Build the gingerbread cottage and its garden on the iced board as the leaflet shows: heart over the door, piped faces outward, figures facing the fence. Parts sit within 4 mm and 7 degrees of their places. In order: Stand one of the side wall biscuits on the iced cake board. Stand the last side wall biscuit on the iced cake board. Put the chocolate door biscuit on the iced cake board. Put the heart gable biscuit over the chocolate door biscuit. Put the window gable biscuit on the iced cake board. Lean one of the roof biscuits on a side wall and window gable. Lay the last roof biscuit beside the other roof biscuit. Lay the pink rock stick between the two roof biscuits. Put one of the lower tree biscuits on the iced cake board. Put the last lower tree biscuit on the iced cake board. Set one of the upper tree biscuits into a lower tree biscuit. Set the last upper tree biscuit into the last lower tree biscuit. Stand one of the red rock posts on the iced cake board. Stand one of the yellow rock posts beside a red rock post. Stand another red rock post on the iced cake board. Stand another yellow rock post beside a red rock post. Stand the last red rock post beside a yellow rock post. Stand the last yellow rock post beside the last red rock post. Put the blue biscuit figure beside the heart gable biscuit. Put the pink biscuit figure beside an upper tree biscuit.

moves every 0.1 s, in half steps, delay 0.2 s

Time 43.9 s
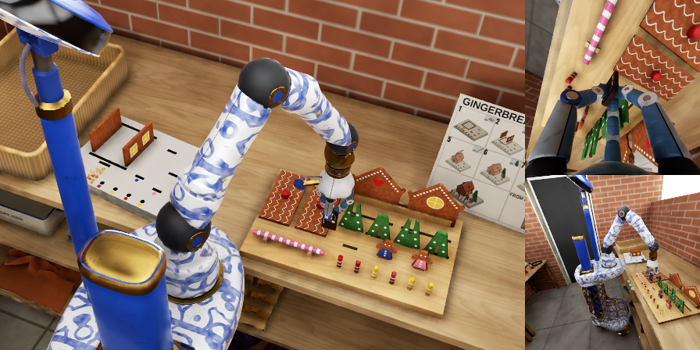C545 R551820538502600500534499594004t500486647i506505646m493505645e504697508

R400484540i494490495m505491496
R400486540499502502500
R398488540499502502500
R399488542499504502500
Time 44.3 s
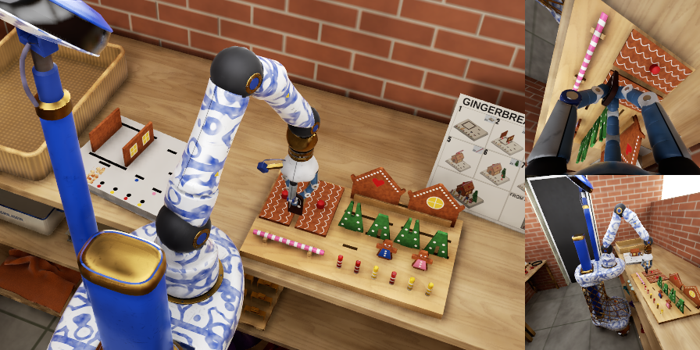C545 R529817547501600500537500593004t500486647i506505646m493505645e492693508

R400488540
R400488540500502503500i495489495m504491496
R400488540500502503500
R400486540499504502500
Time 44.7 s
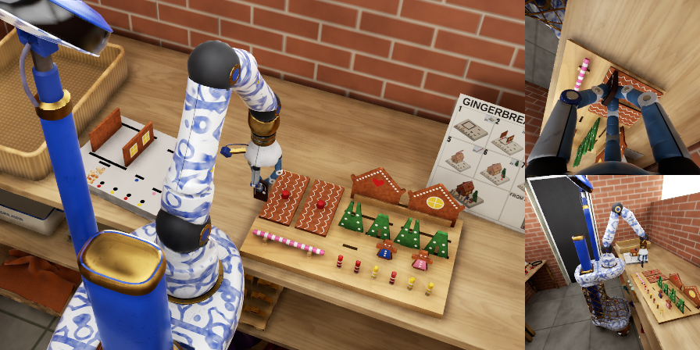C545 R507814556501600499539501592004t500486647i507505646m493505645e482690509

R399486542t500512494i488493492m510494493
R399488542499502502500
R401488543499502502500
R402488541500504503500
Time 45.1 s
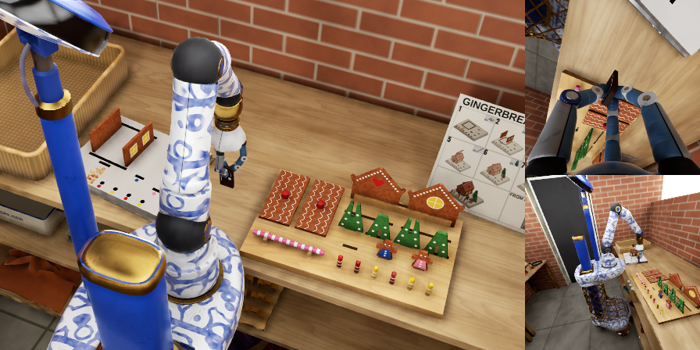C545 R485811566501600498541501591004t500486647i507504646m493504645e474690511

R400488540
R400488540499502502500
R400488540499502502500i490491493m509493494
R401488543502504501500
